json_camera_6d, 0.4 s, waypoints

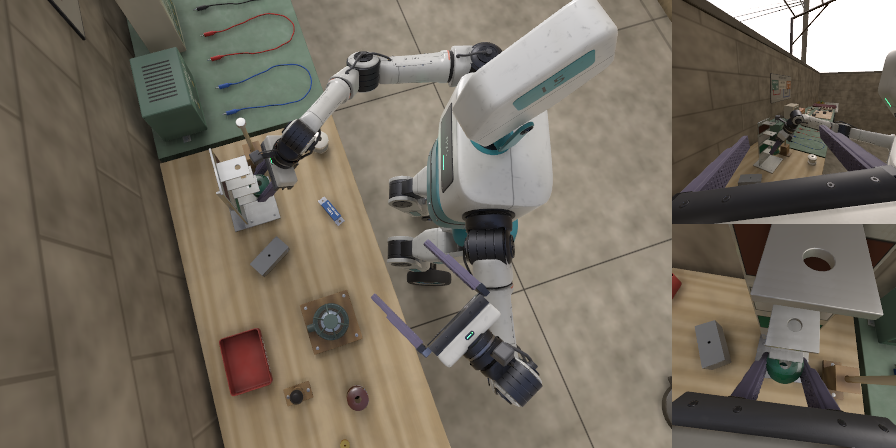R -210 -99 1062, -49 36 79, -31 -92 23, 53. L 126 91 715, -69 -68 25, 70 -71 2, 128. Base. Camera 1114, 1 -25 -97
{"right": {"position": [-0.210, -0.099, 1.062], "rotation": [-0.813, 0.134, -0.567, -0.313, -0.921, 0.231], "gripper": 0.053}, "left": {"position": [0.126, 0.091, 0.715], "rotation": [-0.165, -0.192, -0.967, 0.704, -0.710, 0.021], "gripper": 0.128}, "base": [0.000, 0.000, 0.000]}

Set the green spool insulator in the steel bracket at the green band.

{"right": {"position": [-0.235, -0.092, 1.059], "rotation": [-0.809, 0.132, -0.573, -0.313, -0.921, 0.230], "gripper": 0.043}, "left": {"position": [0.126, 0.091, 0.715], "rotation": [-0.165, -0.192, -0.967, 0.704, -0.710, 0.021], "gripper": 0.128}, "base": [0.000, 0.000, 0.000]}
